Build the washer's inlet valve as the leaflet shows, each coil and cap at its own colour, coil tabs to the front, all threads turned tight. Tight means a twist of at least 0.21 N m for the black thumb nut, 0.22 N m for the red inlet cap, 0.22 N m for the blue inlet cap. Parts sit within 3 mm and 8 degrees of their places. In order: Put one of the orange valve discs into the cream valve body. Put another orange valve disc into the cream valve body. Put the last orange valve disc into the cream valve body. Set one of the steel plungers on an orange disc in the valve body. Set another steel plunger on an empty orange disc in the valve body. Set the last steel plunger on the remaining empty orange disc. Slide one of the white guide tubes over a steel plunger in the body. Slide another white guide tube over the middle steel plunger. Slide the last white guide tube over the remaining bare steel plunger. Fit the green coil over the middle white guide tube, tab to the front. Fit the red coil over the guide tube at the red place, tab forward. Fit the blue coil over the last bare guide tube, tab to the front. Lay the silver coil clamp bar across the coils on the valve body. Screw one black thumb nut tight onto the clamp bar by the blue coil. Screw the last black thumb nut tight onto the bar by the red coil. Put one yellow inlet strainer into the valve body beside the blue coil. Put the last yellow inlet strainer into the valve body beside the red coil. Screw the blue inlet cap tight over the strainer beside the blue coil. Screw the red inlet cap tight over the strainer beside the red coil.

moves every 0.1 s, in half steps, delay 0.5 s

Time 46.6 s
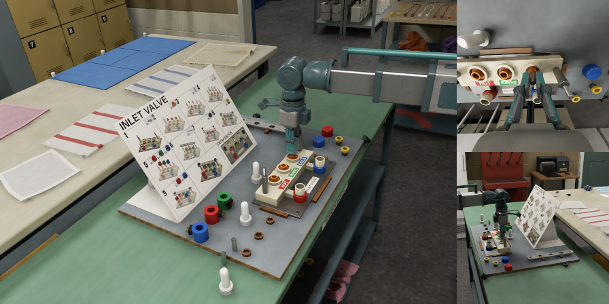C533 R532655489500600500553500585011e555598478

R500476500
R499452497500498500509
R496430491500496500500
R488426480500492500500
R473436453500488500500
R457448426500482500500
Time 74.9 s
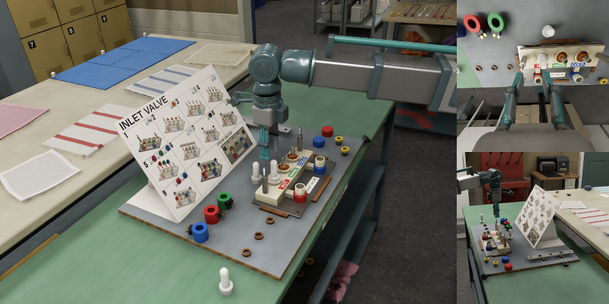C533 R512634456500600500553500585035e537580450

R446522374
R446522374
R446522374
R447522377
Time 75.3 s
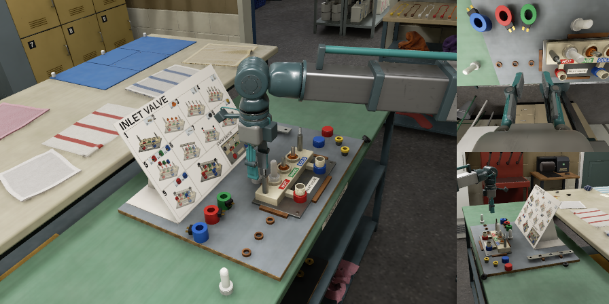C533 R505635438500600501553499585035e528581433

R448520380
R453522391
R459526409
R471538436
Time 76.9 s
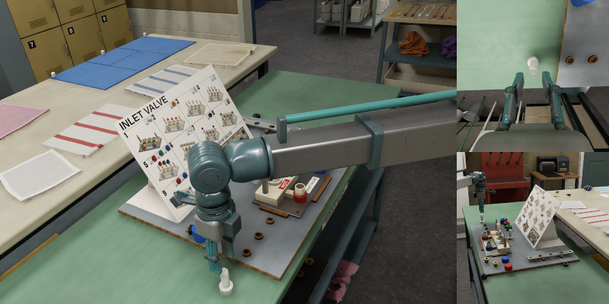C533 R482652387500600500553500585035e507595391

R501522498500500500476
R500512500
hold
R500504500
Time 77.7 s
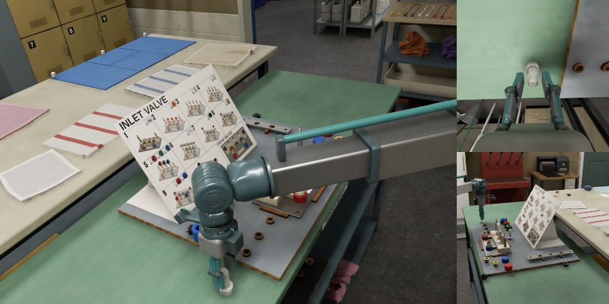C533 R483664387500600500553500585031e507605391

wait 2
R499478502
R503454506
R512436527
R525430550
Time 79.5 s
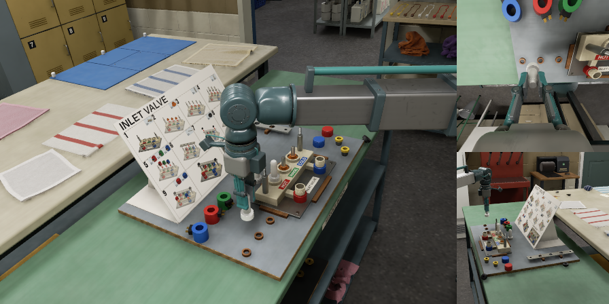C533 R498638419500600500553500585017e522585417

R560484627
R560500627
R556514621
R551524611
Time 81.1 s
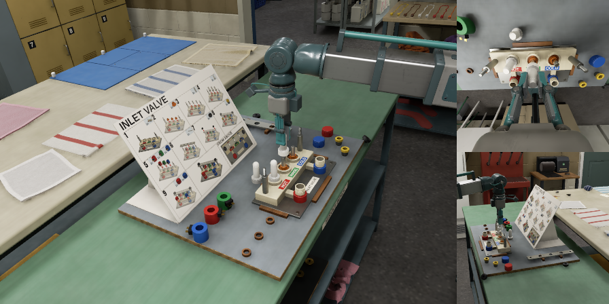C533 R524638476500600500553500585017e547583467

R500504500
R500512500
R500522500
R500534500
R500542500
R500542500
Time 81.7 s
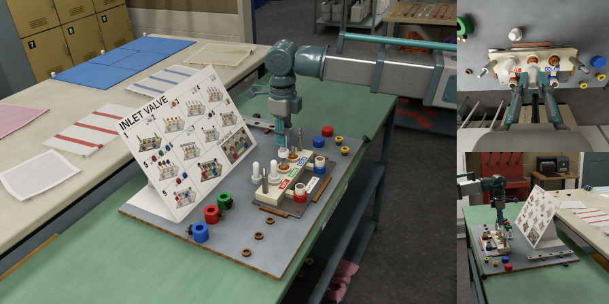C533 R524639476500600500553500585017e547584467

R500534500
R500520500
hold
hold
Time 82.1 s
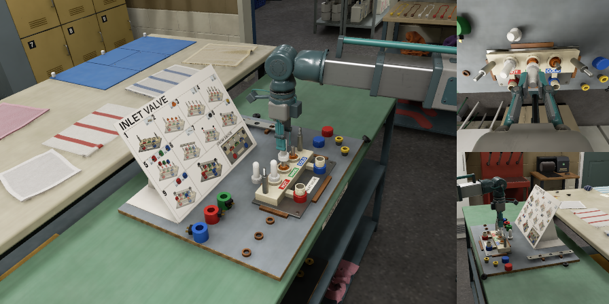C533 R524643476500600500553500585017e547587467

hold
hold
R501508498
R501516498
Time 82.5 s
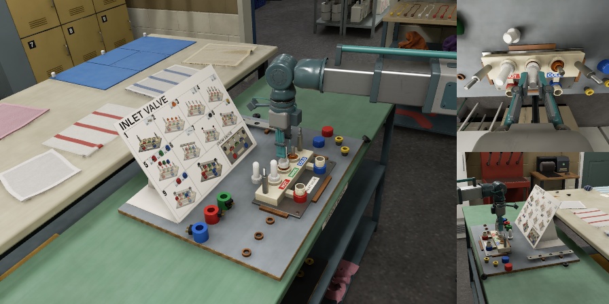C533 R524648476500600500553500585017e547592467

R500516500
R500510500
hold
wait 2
R500500500500500500510
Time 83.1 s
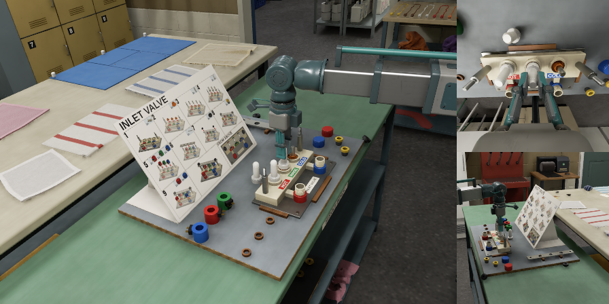C533 R524649476500600500553500585017e547593467

hold
hold
hold
hold
hold
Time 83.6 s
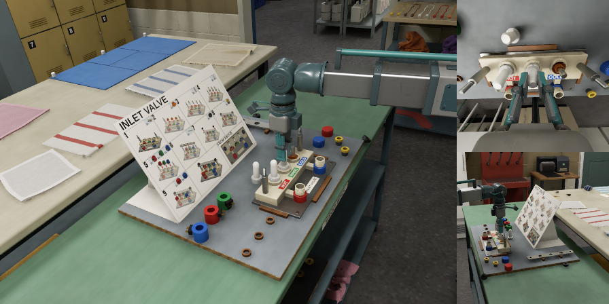C533 R524651476500600500553500585017e548594467

R500476500
R500452500
R493430501
R484428500500500500508
R459444500
R432468499
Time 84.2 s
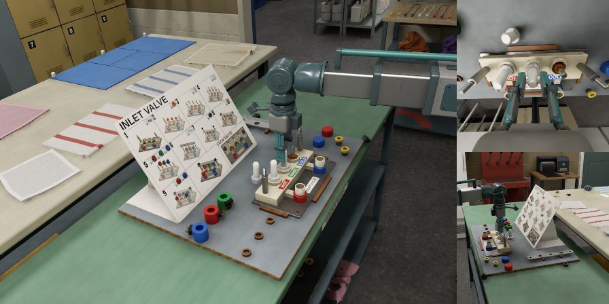C533 R524651476500600500553500585027e548594467

R411496499
R406520500
R424540501
R449552501
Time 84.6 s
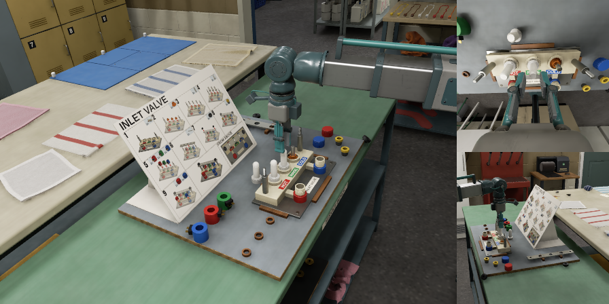C533 R523641476500600500553500585027e547586467

R472552501
R488544500
hold
R500512500
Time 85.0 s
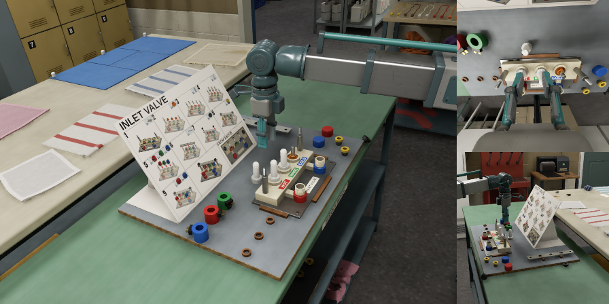C533 R511639476500600500553500585035e535584468

hold
hold
hold
R500530500
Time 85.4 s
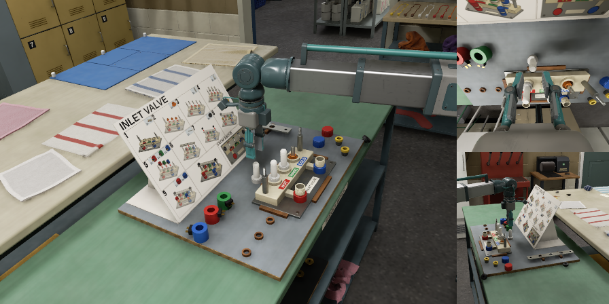C533 R504647476500600500553500585035e528591468

R499556502
R499568502
R499556502
R500536500
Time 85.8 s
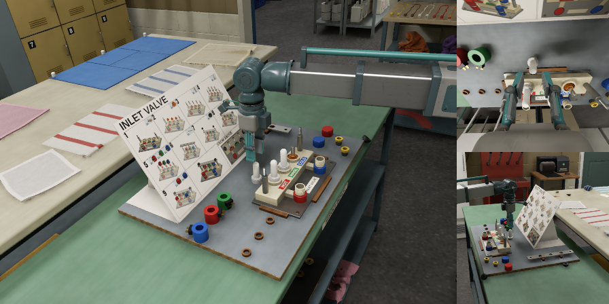C533 R504648476500600500553500585035e528592468

R500520500500500500476
R500512500
hold
hold
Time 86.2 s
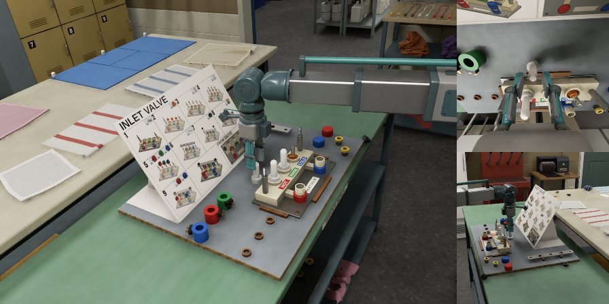C533 R504656477500600500553500585035e528598468

hold
hold
hold
R500502500500500500492
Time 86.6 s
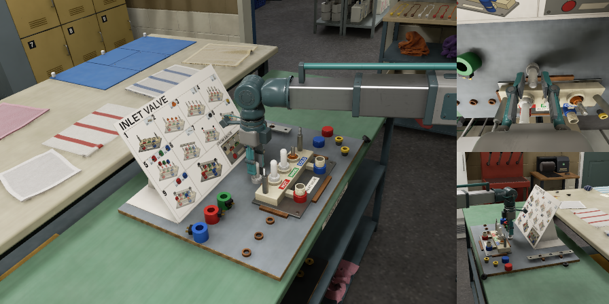C533 R504660477500600500553500585026e528602469

hold
hold
R500476500
R503452502
R517426507
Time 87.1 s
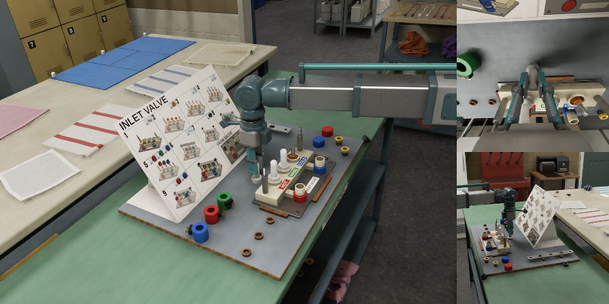C533 R504660477500600500553500585017e528602468

R537414516
R561410527
R579412535
R588422540
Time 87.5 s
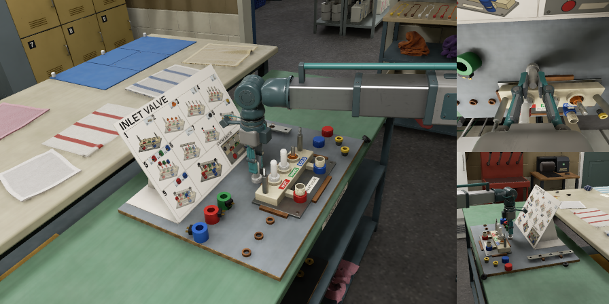C533 R504659477500600500553500585017e528602468

R588434540
R579446535
R569460532
R559476526
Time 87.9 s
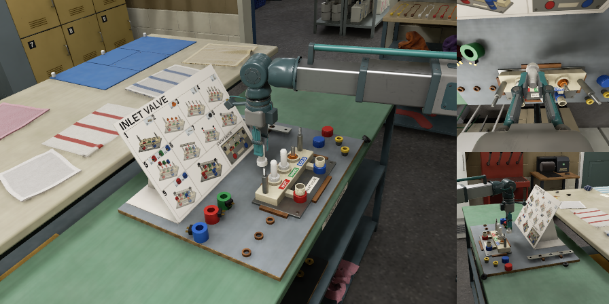C533 R511645479500600500553500585017e532591470

R547496522
R531520515
R516536509
R503540502
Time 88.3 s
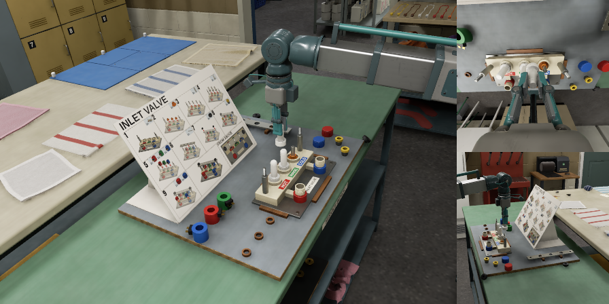C533 R524634486500600500553500585017e546581475

R500534500
R500520500
hold
hold
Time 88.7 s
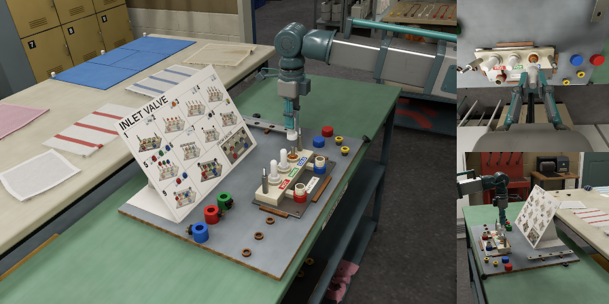C533 R532634489500600500553500585017e554579478

hold
hold
R500510500
R500520500
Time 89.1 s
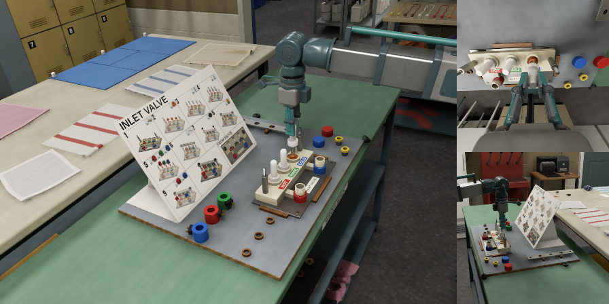C533 R532639489500600500553500585017e554584478

R500536500
R500546500
R500544500
R500536500
R501520498
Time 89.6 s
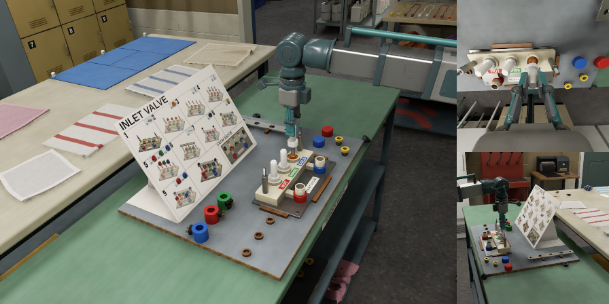C533 R532640489500600500553500585017e554585478

hold
hold
hold
R499502502
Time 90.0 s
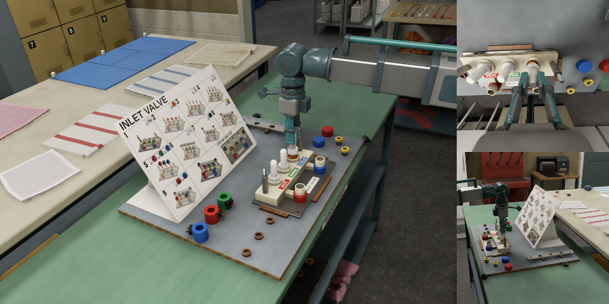C533 R532647489500600500553500585017e554590478

R499504502
R499510502
R500514500
R500514500
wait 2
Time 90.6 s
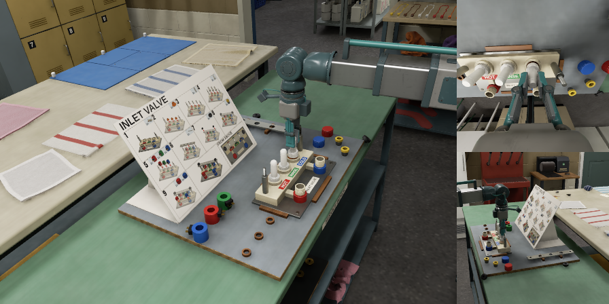C533 R532648489500600500553500585017e554592478

hold
R500500500500500500510
hold
hold
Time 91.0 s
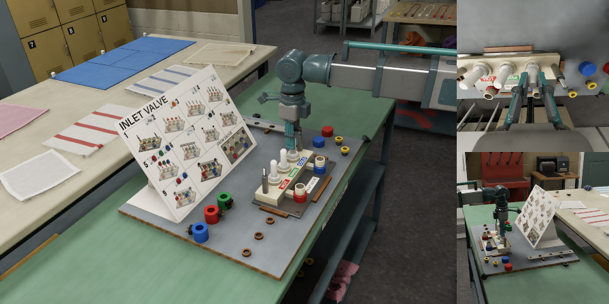C533 R532650489500600500553500585017e554594478

hold
hold
hold
R500476500
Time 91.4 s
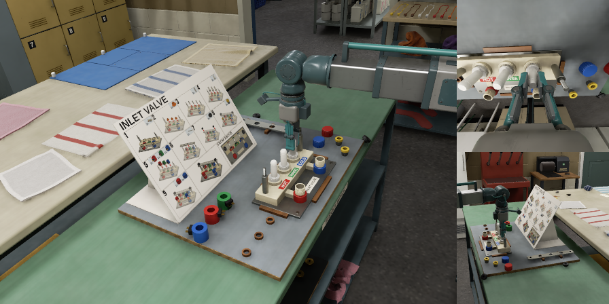C533 R532651489500600500553500585017e554594478

R498452499500502500500
R495430497500506500500
R487428490500512500524
R468442475500522500500
R444462457500528500500
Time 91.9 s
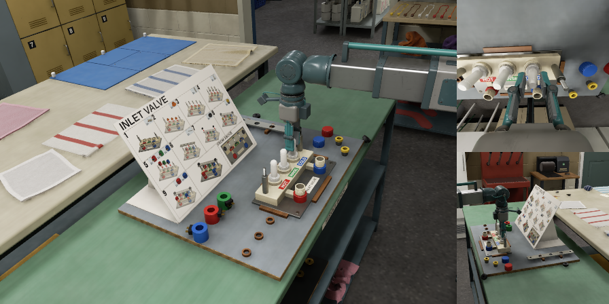C533 R532651489500600500553500585027e554594478

R419480439500536500500
R401494427500540500500
R393506420500542500500
R390518418499542502500
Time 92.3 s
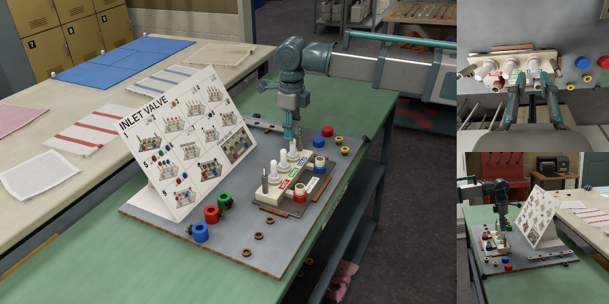C533 R531640488500600500557500582029e554587478

R390528418499542502500
R392534419499544502500
R392536419500544500500
R395536421500542500500
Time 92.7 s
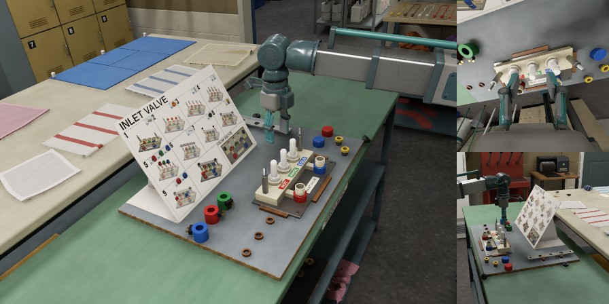C533 R518637479500600500572499570051e543582471

R403536428500536500500
R418538438499528502500
R442546456
R464556471499508502500
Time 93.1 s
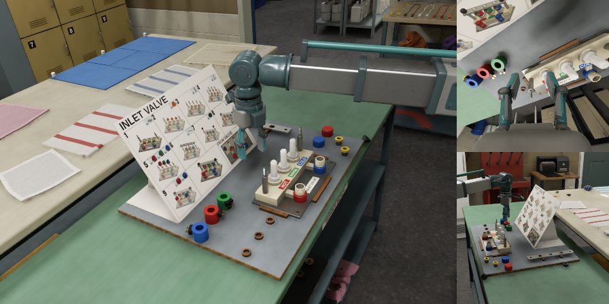C533 R500641466500600500586500550051e526585460

R483554486
R492544493
R498526499
hold
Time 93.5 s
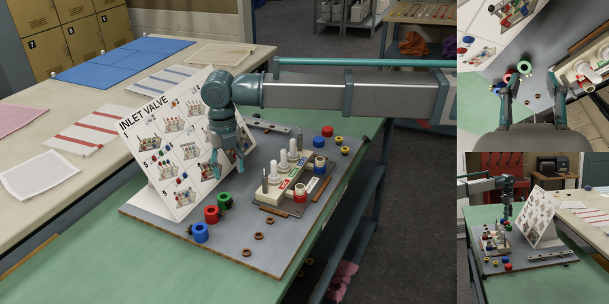C533 R485647454500600501595499532051e510590450

hold
R500500500
hold
hold
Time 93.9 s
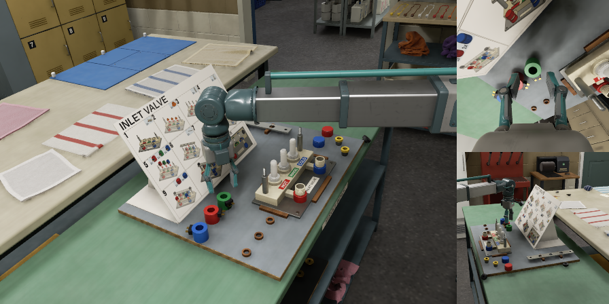C533 R481655452500600500595500530051e506597447

R500524500
R500548500
R500558500
R499550502
R500532500
R500518500500500500482
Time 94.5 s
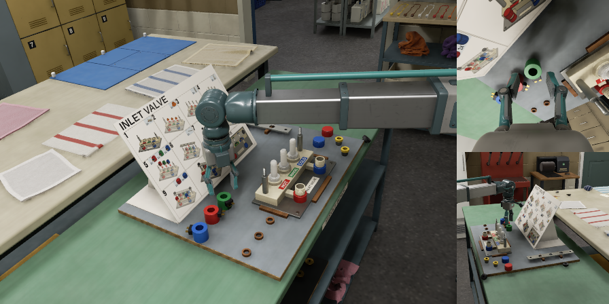C533 R481656452500600500595500530051e506599447

R500510500
R500506500
R500504500
hold
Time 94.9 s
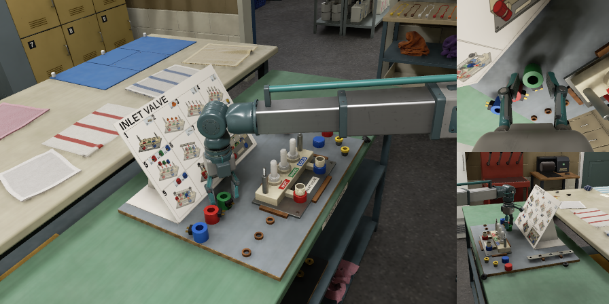C533 R481665452500600500595500530051e506606447

hold
R500504500500500500493
R500504500500500500504
hold
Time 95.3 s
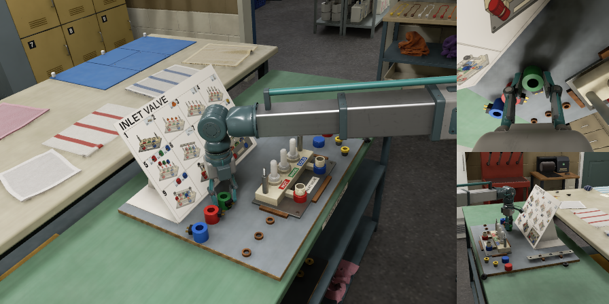C533 R481666452500600500595500530038e506608447

hold
R502478501
R507452504
R528424516500494500500
R552410529500486500500
R574406544500480500500
R590406552500476500500
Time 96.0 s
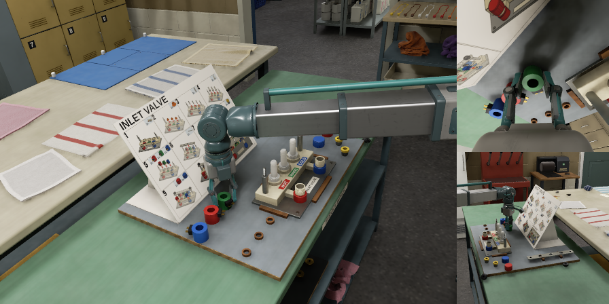C533 R481666452500600500595500530038e506608447

R597406556500474500500
R600408558500474500500
R600416558500474500500
R600430558501476498500
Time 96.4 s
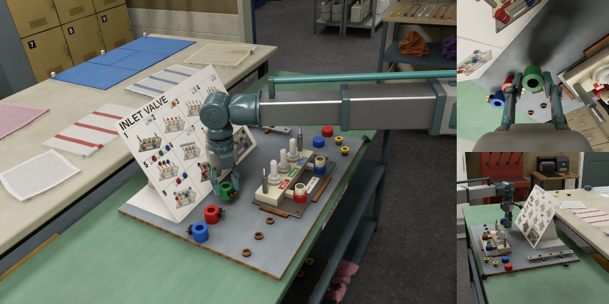C533 R485657454500600500594500533038e509599449

R597448556501478498500
R588468551501482498500
R577488543501486498500
R565506536500490500500
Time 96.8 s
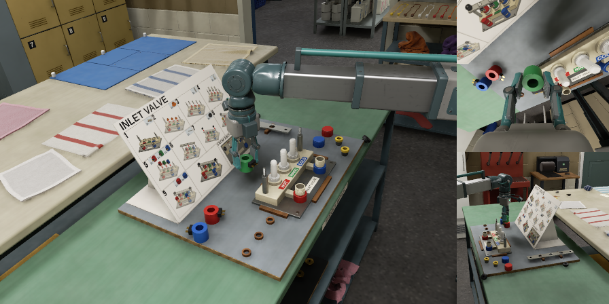C533 R500641462499600500589501546038e524586456

R542526523
R523542513500496500500
R507544504
R500536500
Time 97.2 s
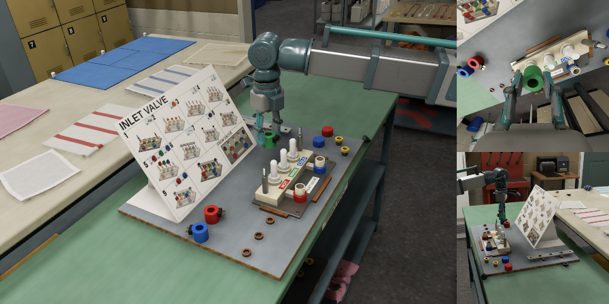C533 R516632471500600500582500557038e539578464

R500520500
hold
hold
R500500500
